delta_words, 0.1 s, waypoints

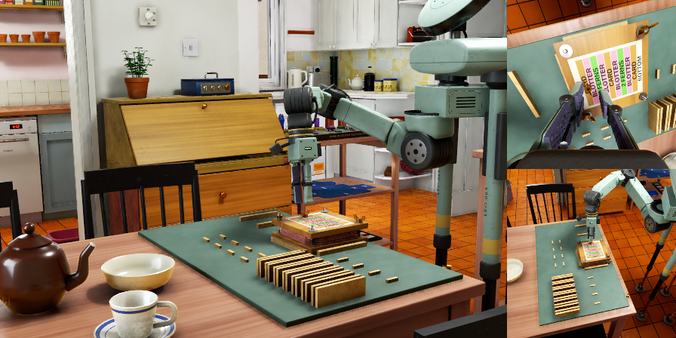R 127 330 1536, 5 98 -18, 28 -18 -94, 25. Base. Camera 1199, 0 16 99, 100 2 0

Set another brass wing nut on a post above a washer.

R left 1 down 3 near 2 tipaway 9 ccw 18 tipleft 5 B500500500
